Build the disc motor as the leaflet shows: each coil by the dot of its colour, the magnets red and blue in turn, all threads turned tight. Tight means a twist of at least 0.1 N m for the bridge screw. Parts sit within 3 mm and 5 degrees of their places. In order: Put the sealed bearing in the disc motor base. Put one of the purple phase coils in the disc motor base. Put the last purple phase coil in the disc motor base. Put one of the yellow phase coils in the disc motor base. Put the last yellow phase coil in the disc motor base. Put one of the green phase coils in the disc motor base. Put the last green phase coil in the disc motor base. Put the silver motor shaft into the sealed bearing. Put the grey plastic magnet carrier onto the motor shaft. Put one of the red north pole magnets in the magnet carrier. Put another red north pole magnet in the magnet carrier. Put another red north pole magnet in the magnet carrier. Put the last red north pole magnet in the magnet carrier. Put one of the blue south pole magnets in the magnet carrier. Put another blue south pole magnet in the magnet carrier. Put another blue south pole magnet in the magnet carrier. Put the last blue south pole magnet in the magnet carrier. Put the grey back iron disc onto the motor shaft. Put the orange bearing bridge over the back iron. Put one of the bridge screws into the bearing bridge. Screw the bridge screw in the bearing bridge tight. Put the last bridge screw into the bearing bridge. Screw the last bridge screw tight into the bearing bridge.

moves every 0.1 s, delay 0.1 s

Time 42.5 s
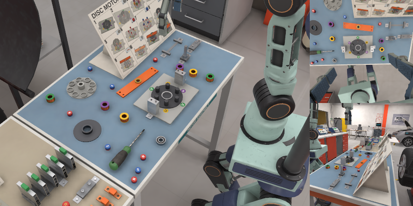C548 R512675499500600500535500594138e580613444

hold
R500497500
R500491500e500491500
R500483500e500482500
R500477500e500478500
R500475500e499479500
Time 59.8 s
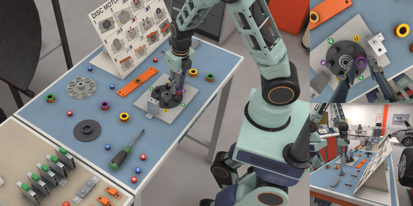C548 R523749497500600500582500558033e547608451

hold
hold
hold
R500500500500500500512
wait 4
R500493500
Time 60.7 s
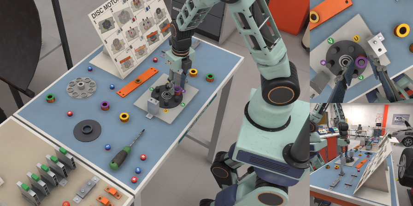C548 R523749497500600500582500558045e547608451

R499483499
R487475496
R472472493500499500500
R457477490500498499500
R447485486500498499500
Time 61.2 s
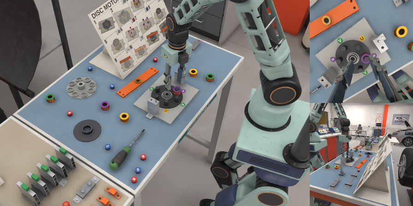C548 R517739495500600500581501558045e551605446

R442492485
R440496484500498500500
R439499484
R440501484500498501500
R440504484e469526492
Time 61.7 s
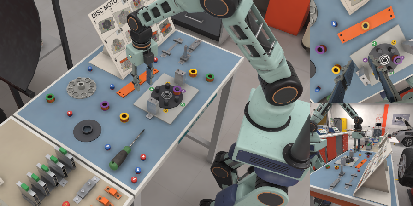C548 R486735487501600500579499561045e538613440

R440507484500498501500e468530494
R446513486e471531498
R456518489500499502500e475530500
R470521493
R485521497
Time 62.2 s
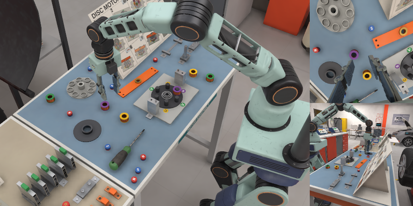C548 R456740479502600500578499563045e521630438

R496515500
hold
hold
hold
R499505500
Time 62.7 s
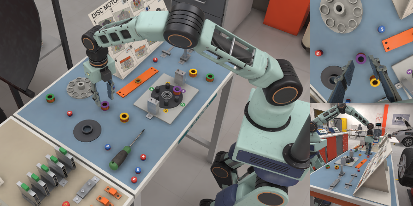C548 R452746478500600500577500563045e518634438

R499510500
R500512500
R500510500
R500508500
R500506500
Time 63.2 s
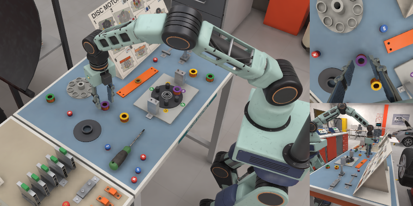C548 R452751478500600500577500563045e517636439

R500503500
hold
hold
R500500501500500500480
hold
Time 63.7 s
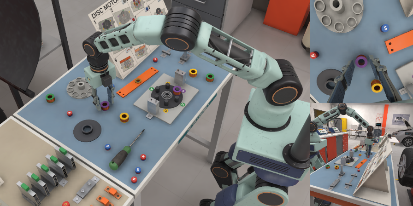C548 R452752478500600500577500563045e516637439

hold
hold
hold
hold
hold
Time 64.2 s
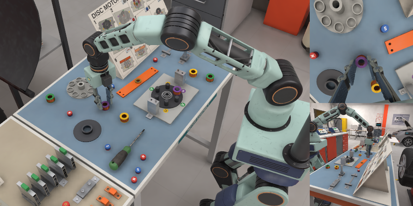C548 R452752478500600500577500563033e516637439

hold
R500492500
R500483501
R504475505
R510472511
R522476520
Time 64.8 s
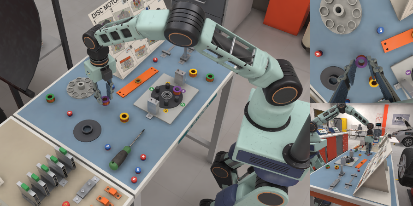C548 R453744480500600500577500563033e519634439

R535484526499501499500
R547490525
R555494521500502499500e525474503
R559497511e527474498
R560500502500501499500
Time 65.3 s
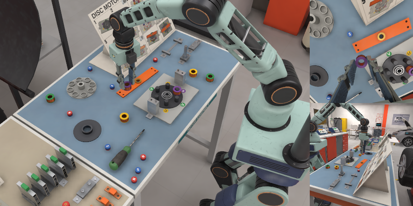C548 R477737492499600500579501562033e530620443

R556503494500501499500
R547505488500501499500
R532509488
R518512491
R507508495
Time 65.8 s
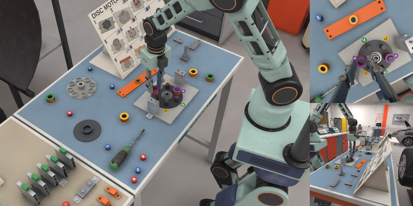C548 R501740488499600500580501561033e544609442

hold
R500500500
hold
hold
hold
R500501500
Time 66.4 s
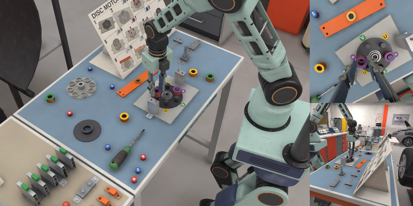C548 R502742487500600500580500561033e544609442

R500503500
R500504500
R500505500
R500505500
R500505500
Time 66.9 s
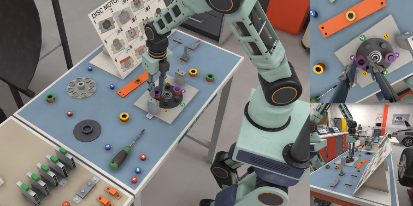C548 R502744487500600500580500561033e543610442

R500505500
R500505500
R500505500
R500505500
R500504500
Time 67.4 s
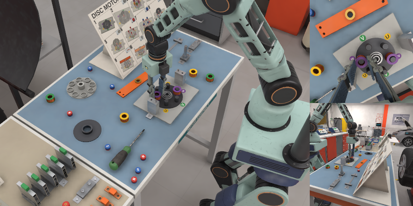C548 R502747487500600500580500561033e541611443

R500504500
R500505500
R500505500
R500504500
hold
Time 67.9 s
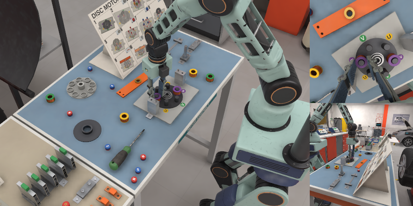C548 R502749487500600500580500561033e539612444

R500500500
hold
hold
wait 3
R500500500500500500512
hold
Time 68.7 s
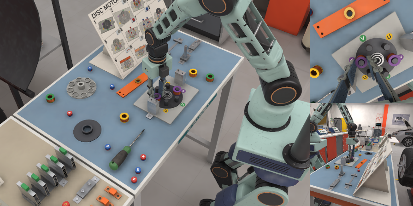C548 R502749487500600500580500561033e539612444

hold
hold
R500495500
R500486500
R502474503
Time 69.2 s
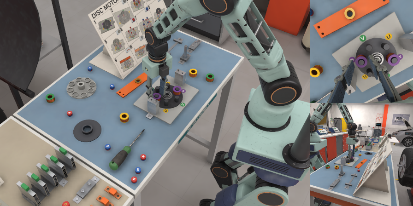C548 R502747487500600500580500561045e540612444

R506464506500499500500
R514461515500496500500
R526465526500493500500
R535474535500492499500
R539485540500491499500
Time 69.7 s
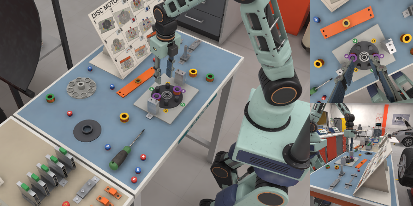C548 R511729496499600500575501566045e554604444

R541495541500491499500
R542501542500491499500
R540509540500492500500
R538518538501492500500
R531527532501493499500e486512526
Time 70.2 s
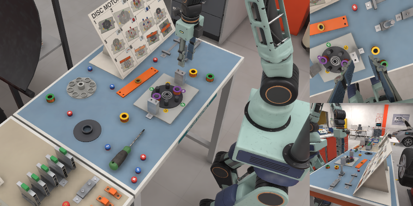C548 R533729518499600499563501578045e560602455

R521534521501495499500e481516526
R511534511
R504527504
R501516501
R500506500
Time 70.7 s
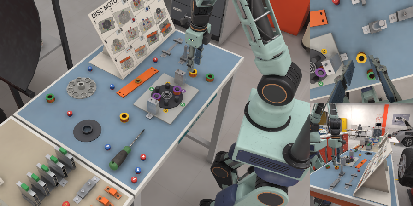C548 R541745526500600500558500581045e552610468

R500501500500500500500
hold
hold
R500505500
R500510500
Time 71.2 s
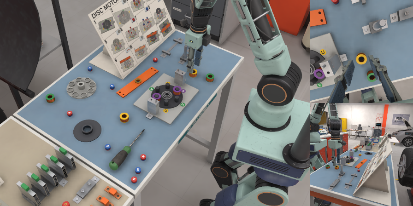C548 R541746526500600500558500581045e552610469

R500512500
R500510499
R501508499
R500506500
hold
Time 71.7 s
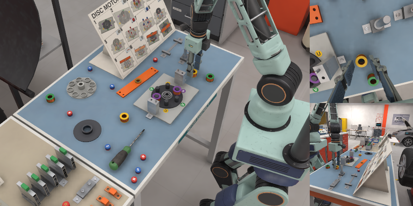C548 R542752526500600500558500581045e550613472

hold
R500500500
hold
R500500500500500500480
hold
R500500501
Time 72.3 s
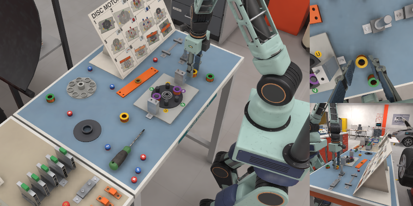C548 R541752526500600500558500581038e549613472

hold
hold
hold
hold
hold
R501492500
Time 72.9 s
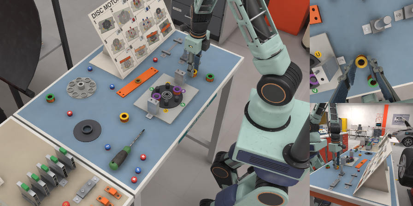C548 R541752526500600500558500581033e549613473

R500483500
R500474499
R498468498
R492462494500497500500
R485460488500493500500
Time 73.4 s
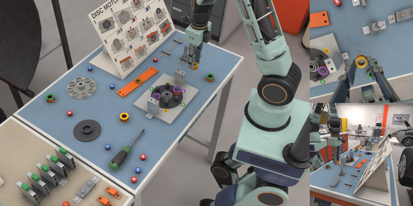C548 R541740526500600500558500582033e554608466

R473467478500488499500
R462479469499485499500
R455494464499483499500
R455506464500484500500e487503486
R465521471500487501500e480508493
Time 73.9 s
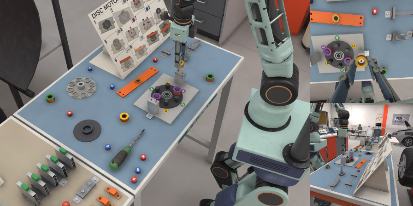C548 R522728511501600500535499594033e559602454

R476531480499491501500
R488531490499496501500
R496524497
R501512500
hold
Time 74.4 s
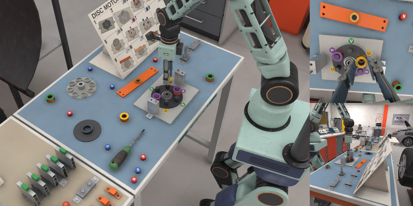C548 R513742503501600500525500597033e548608454

hold
hold
R500500500
R500502500
R500504500
R500505500
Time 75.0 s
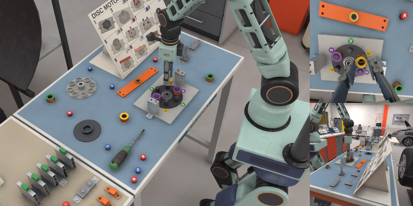C548 R514742503500600500525500597033e548608454

R500505500
R500505500
R500505500
R500505500
R500505500
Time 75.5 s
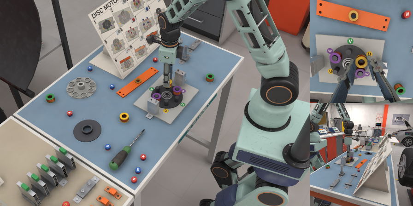C548 R513745503500600500525500597033e546609456

R500505500
R500505500
R500505500
R500505500
R500505500
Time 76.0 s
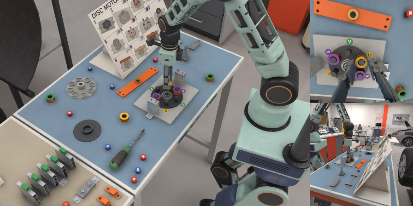C548 R513748503500600500525500597033e545610457

R500504500
R500502500
R500500500
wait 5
R500500500500500500512
hold
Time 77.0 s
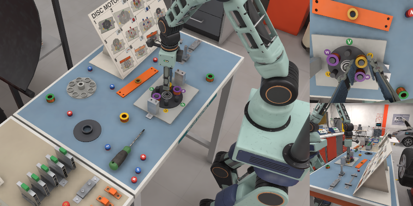C548 R513749503500600500525500597033e544611457

hold
hold
R499497500
R497490500
R490484499
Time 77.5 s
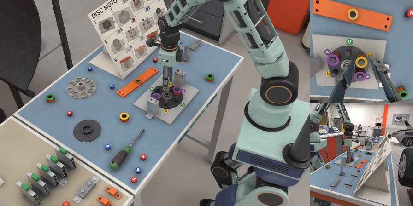C548 R513748503500600500525500597045e544611457

R476485495
R462489488500499500500
R453494480
R450497472
R453498466
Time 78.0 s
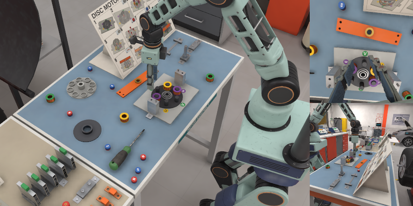C548 R495742497500600500524500597045e542612452

R458499460500499500500
R463501455
R469503454e490507475
R478504455
R486506462
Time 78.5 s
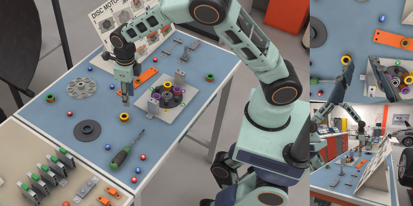C548 R475742474501600500523500597045e533617440

R492509474
R497510485
R500506494
hold
hold
